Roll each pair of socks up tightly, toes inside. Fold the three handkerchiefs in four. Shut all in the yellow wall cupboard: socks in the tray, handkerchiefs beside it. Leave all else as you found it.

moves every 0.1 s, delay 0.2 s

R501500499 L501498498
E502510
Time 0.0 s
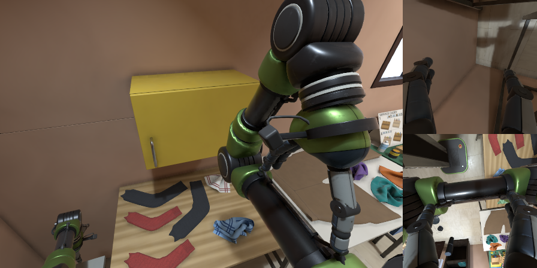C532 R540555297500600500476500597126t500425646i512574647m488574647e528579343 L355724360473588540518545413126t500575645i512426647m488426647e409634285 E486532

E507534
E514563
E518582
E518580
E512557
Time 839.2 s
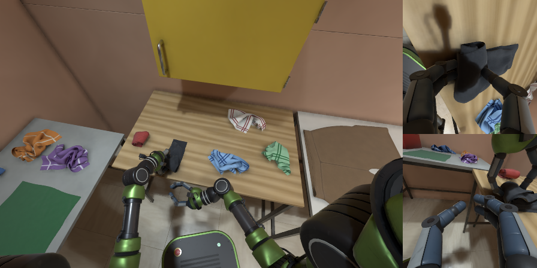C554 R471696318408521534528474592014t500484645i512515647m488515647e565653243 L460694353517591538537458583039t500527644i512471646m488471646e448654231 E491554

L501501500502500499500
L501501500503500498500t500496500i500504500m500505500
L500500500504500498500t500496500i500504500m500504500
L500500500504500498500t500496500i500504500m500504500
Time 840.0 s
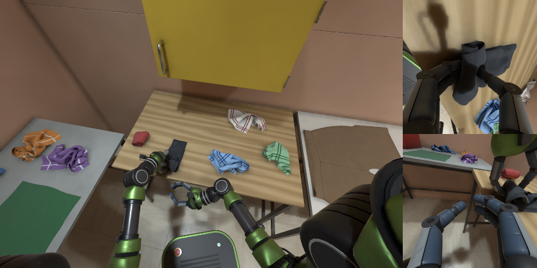C554 R471696318408521534528474592014t500484645i512515647m488515647e565653243 L460694354519588543536453581021t500518644i512480645m488480645e448654230 E491554

L501500500504500498500i500503500
L501500500504500498500t500497500m500503500
L500501500504500498500i500503500
L500501500503500499500
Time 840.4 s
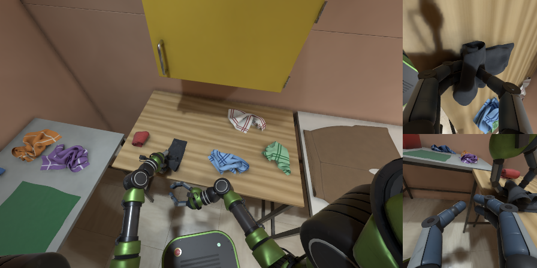C554 R471696318408521534528474592014t500484645i512515647m488515647e565653243 L460694355521586547535449578018t500517643i512482645m488482645e448654229 E491554

Lt500496499i500504499m500503499
Lm500503499
hold
Lt500496499m500503500
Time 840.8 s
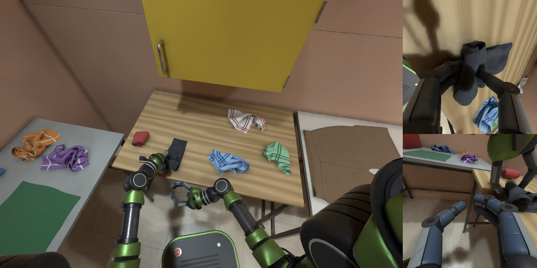C554 R471696318408521534528474592014t500484645i512515647m488515647e565653243 L460695355522584549535446577016t500516644i512484645m488483645e449654228 E491554

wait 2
L501498500497500502500m500504499
L501496500493500503500i500504500
L501494501490500505500t500495499
L501494501488500505500
L501494501487500506500i500504499
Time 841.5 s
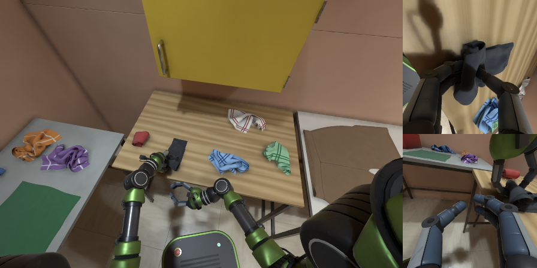C554 R471696318408521534528474592014t500484645i512515647m488515647e565653243 L460694355520587546536450579015t500516644i512484646m488484646e448654229 E491554

L501494500487500506500t500495498m500504499
L501494500486500507500
L500495500485500507500
L500494501485500507500m500505499
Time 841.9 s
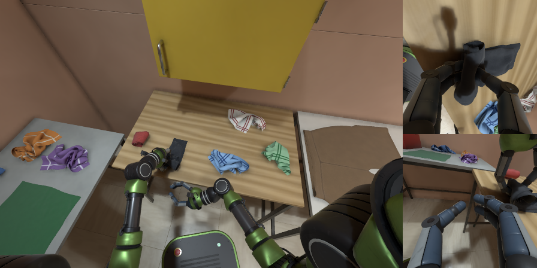C554 R471696318408521534528474592014t500484645i512515647m488515647e565653243 L461693355515593533539464585014t500515644i512484646m488484646e448655235 E491554

L500494501484500507500
L501495501484500507500
L501495501484500508500
L501495502484500508500
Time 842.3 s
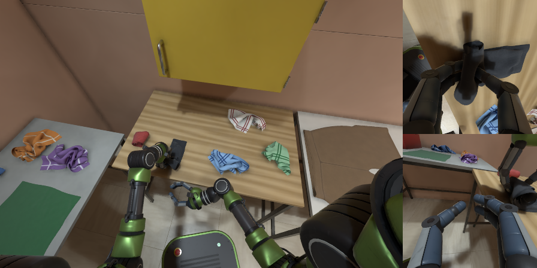C554 R471696318408521534528474592014t500484645i512515647m488515647e565653243 L460691355507598516541483590013t500515644i512484646m488484646e447655244 E491554

L501494502483500508500
L502495502483500508500
L502495502483500508500
L502496502483500508500
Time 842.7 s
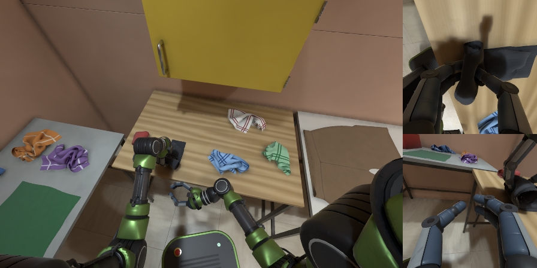C554 R471696318408521534528474592014t500484645i512515647m488515647e565653243 L461690355498600497542503591013t500515644i512484646m488484646e448654256 E491554

L502497503483500508500
L502498503483500508500
L501499503483500508500
L502499503483500508500
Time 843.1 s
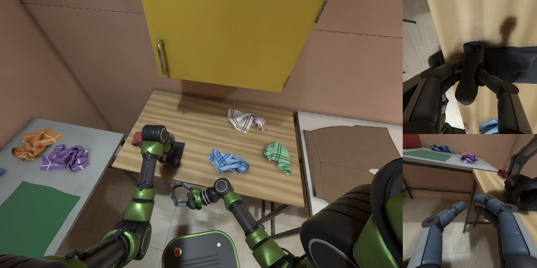C554 R471696318408521534528474592014t500484645i512515647m488515647e565653243 L461689356489597478540525588013t500514644i512484646m488484646e450651268 E491554

L502499503483500508500
L502499503484501508500
L502499503484501507500
L502499503485501507500
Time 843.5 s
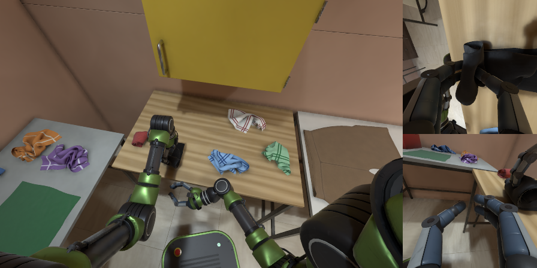C555 R466696310409521535529474592014t500484645i512515647m488515647e559653234 L456689349480589459538545581013t500514644i512484646m488484646e447647272 E491554

L502499503485501507500
L502500503486500507500
L502501503486500507500
L502502503487500506500
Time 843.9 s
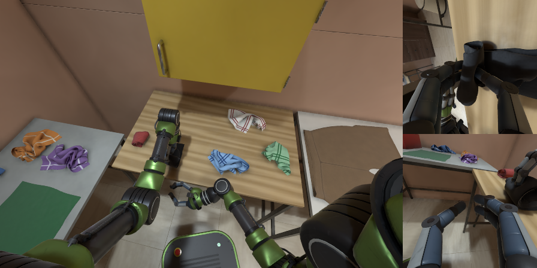C555 R466696310409521535529474592014t500484645i512515647m488515647e559653234 L457688350473579445534562571013t500514644i512484646m488484646e450641282 E491554

L502502503488500506500
L502503503488500506500
L502503503489500505500t500496499
hold
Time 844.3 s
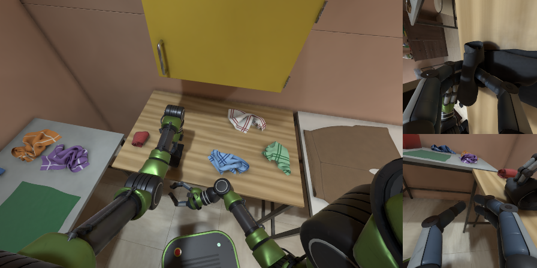C555 R466696310409521535529474592014t500484645i512515647m488515647e559653234 L457689351468567433529574560013t500514644i512484646m488484646e453635291 E491554

L500500501497500502500
Li500505498
hold
hold
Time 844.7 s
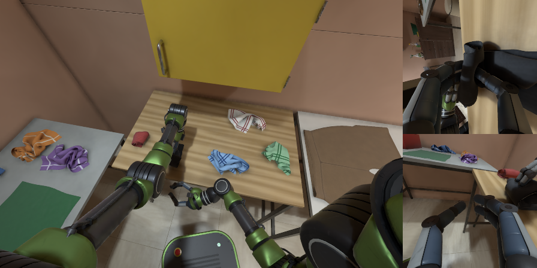C555 R466696310409521535529474592014t500484645i512515647m488515647e559653233 L458690351465560428526580554013t500514644i512484646m488484646e455628298 E491554

hold
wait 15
L501499500504500498500
L501498501509500495500i500504499
L502497502513500493500t500497500i500503499m500503499
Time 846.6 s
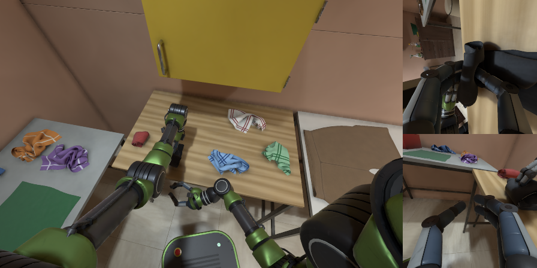C555 R466696310409521535529474592014t500484645i512515647m488515647e559653234 L458690351465560428526580554013t500514644i512484646m488484646e455628298 E491554

L501496502514500493500t500501501i500501500m500501500
L502496503514500493500t500503501i500499500m500499500
L502497503514500493500t500505501i500497500m500497500
L503498504514500494500t500505500i500497500m500497500
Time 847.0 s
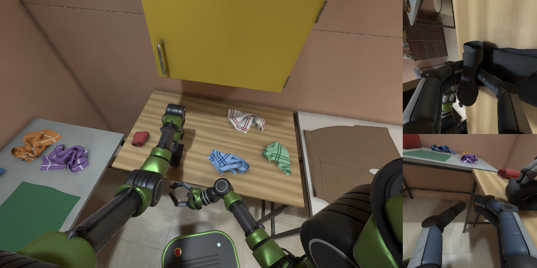C555 R466696310409521535529474592014t500484645i512515647m488515647e559653234 L458689352469570436531571563014t500515645i512484646m488484646e453634292 E491554

L503499504513500494500t500504500i500497500
L503499505513500494500t500502500i500499500
L502499505512500494500t500502500i500498500m500498500
L502499505512500494500t500501500
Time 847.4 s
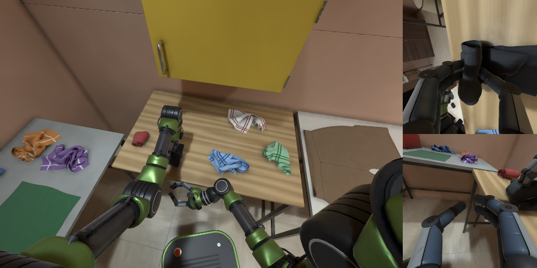C555 R466696310409521535529474592014t500484645i512515647m488515647e559653234 L459689354475582448536558574024t500521645i512481646m488481647e451639285 E491554

L503499505513500494500i500499500m500499500
L502499504516500493500t500499500
L502498503519500491500
L501497503521500490500
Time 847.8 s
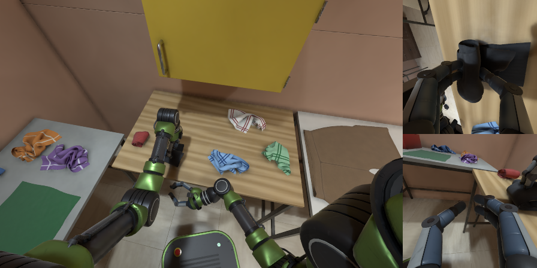C555 R466696310409521535529474592014t500484645i512515647m488515647e559653234 L460689357481590460539544581027t500523646i512479647m488479647e449642280 E491554

L502497503522500489500
L502498503523500489500
L502498502522500489500
L501499501516500492500
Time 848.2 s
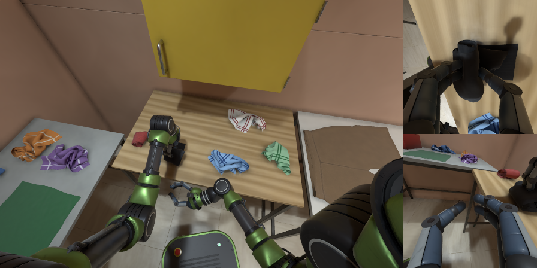C555 R466696310409521535529474592014t500484645i512515647m488515647e559653234 L461689359491598482543521588026t500522646i512479647m488479647e447648270 E491554

hold
L500499500
hold
hold
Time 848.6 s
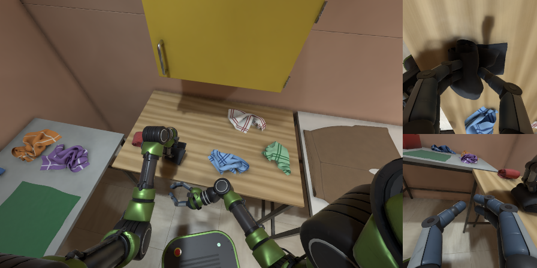C554 R471696318408521534528474592014t500484645i512515647m488515647e565653243 L467689368501600501543499590026t500522646i512479647m488479647e450652267 E491554

hold
L501500501502500499500t500502500i500498500m500498500
L502500503504500498500t500504500i500496500m500496500
L503500505506500498500t500504500
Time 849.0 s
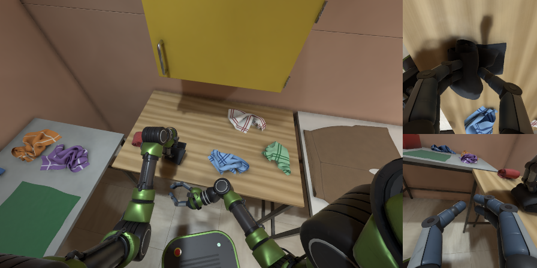C555 R466696310409521535529474592014t500484645i512515647m488515647e559653234 L462688360501600502544498590026t500522646i512479647m488479647e444651259 E491554

L503499505506500497500t500503500i500497500m500497500
L503499505506500497500t500503500i500497500m500497500
L503499505506500497500
L502497504502500499500t500502500i500498500
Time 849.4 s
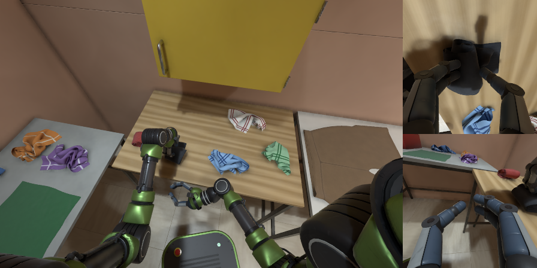C554 R471696318408521534528474592014t500484645i512515647m488515647e565653243 L468689370504600508543491590035t500526646i512475647m488475647e450652266 E491554

L501494502497500502500
L501492501493500504500
L501491500491500505500t500499500i500501500m500501500
L501491500490500504500t500495499i500503499m500504499
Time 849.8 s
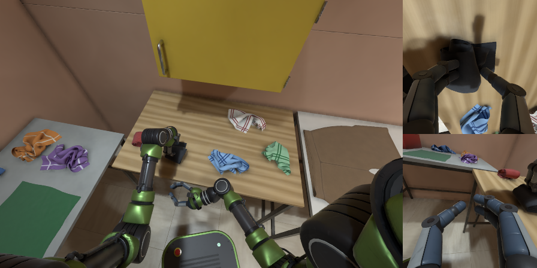C554 R471696318408521534528474592014t500484645i512515647m488515647e565653243 L468688372504600509543490590039t500529646i512472647m488473647e450652266 E491554

L500491499490500504500t500499500i500501500m500501500
L499492497491500504500i500501500
L498494494491500505500t500503500i500498500m500497500
L497496492491500505500i500499500m500498500
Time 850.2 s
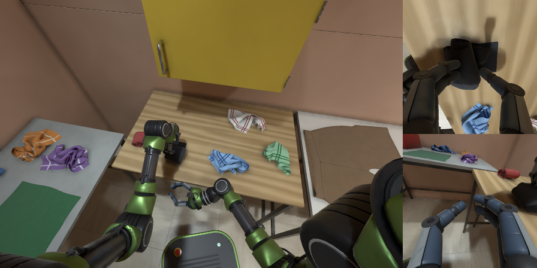C555 R466696310409521535529474592014t500484645i512515647m488515647e559653234 L464685364499600498544502590035t500526645i512474646m488475647e445650265 E491554

L496497491491500505500
L496498492491500504500
L496498492492500504500t500503500i500496500m500497500
L497500492496500502500
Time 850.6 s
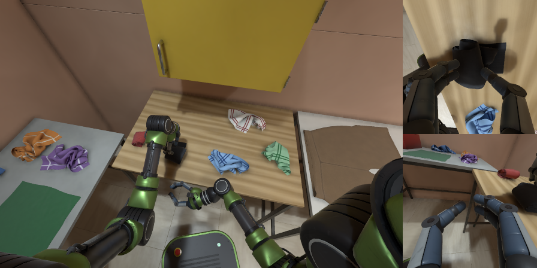C555 R466696310409521535529474592014t500484645i512515647m488515647e559653234 L462684361494599488543514589039t500529645i512473646m488473647e446648269 E491554

L497501492501500500500t500504500i500496500m500496500
L497502493505500497500t500503500i500497500m500496500
L496502493507500496500t500504500i500496500m500496500
L496503493508500496500t500504500i500496500m500496500
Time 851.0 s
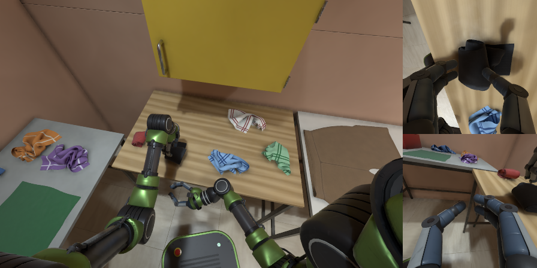C555 R466696310409521535529474592014t500484645i512515647m488515647e559653234 L461684359492598484543518588046t500532645i512469646m488470647e447648270 E491554

L497503493508500497500t500504500i500496500m500496500
L497503493507500497500t500504500i500496500m500496500
L498503493507500497500t500504500i500496500m500496500
L497502493507500496500t500504500i500496500m500496500
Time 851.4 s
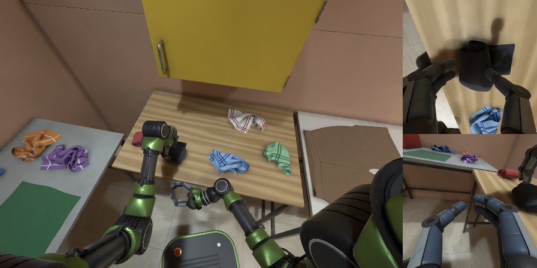C554 R471696318408521534528474592014t500484645i512515647m488515647e565653243 L465685365496600493543508590054t500536645i512465646m488465647e451650271 E491554

L497503493508500496500
L497504494511500495500m500498500
L498506495513500494500t500503500i500497500m500497500
L499508495515500493500m500497500
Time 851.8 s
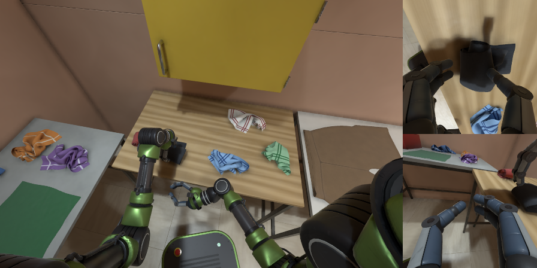C555 R466696310409521535529474592014t500484645i512515647m488515647e559653234 L459686355500600501544499590062t500540645i512461646m488461647e444652257 E491554

L499508496516500492500
L499509496517500492500
L498508496517500492500t500502500i500497500m500497500
L498509496516500492500
